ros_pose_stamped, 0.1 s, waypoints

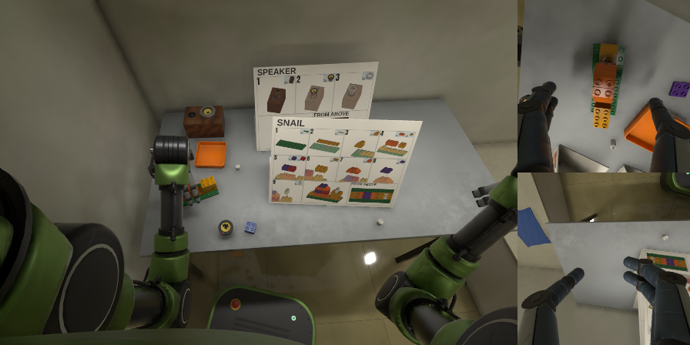R 474 -492 1013, 24 -11 -97, -31 93 -18, 56, tips 0 -37 146, 12 36 147, -12 36 146. L 436 317 845, -10 -3 -99, 82 56 -10, 126, tips 0 75 145, 12 -74 147, -12 -74 146. Base. Head 12 59. Camera 99 13 1560, 50 11 -86, 21 -98 0
right_pose: {position: {x: 0.4739, y: -0.4919, z: 1.0126}, orientation: {x: -0.167, y: 0.977, z: -0.073, w: 0.110}}
right_gripper: {position: 0.0557}
right_thumb: {thumb_x: 0.0000, thumb_y: -0.0370, thumb_z: 0.1457}
right_index: {index_x: 0.0115, index_y: 0.0360, index_z: 0.1465}
right_middle: {middle_x: -0.0115, middle_y: 0.0357, middle_z: 0.1464}
left_pose: {position: {x: 0.4359, y: 0.3171, z: 0.8452}, orientation: {x: -0.468, y: -0.882, z: 0.038, w: 0.034}}
left_gripper: {position: 0.1261}
left_thumb: {thumb_x: 0.0000, thumb_y: 0.0747, thumb_z: 0.1451}
left_index: {index_x: 0.0115, index_y: -0.0742, index_z: 0.1466}
left_middle: {middle_x: -0.0115, middle_y: -0.0743, middle_z: 0.1464}
base: {forward: 0.0000, left: 0.0000, turn_left: 0.000}
head: {pan: 0.208, tilt: 1.030}

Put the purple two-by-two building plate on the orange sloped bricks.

right_pose: {position: {x: 0.4742, y: -0.4921, z: 1.0123}, orientation: {x: -0.170, y: 0.977, z: -0.073, w: 0.107}}
right_gripper: {position: 0.0562}
right_thumb: {thumb_x: 0.0000, thumb_y: -0.0376, thumb_z: 0.1448}
right_index: {index_x: 0.0115, index_y: 0.0362, index_z: 0.1465}
right_middle: {middle_x: -0.0115, middle_y: 0.0365, middle_z: 0.1464}
left_pose: {position: {x: 0.4382, y: 0.3191, z: 0.8508}, orientation: {x: -0.468, y: -0.882, z: 0.038, w: 0.034}}
left_gripper: {position: 0.1097}
left_thumb: {thumb_x: 0.0000, thumb_y: 0.0617, thumb_z: 0.1451}
left_index: {index_x: 0.0115, index_y: -0.0622, index_z: 0.1466}
left_middle: {middle_x: -0.0115, middle_y: -0.0623, middle_z: 0.1464}
base: {forward: 0.0004, left: -0.0002, turn_left: 0.000}
head: {pan: 0.207, tilt: 1.030}
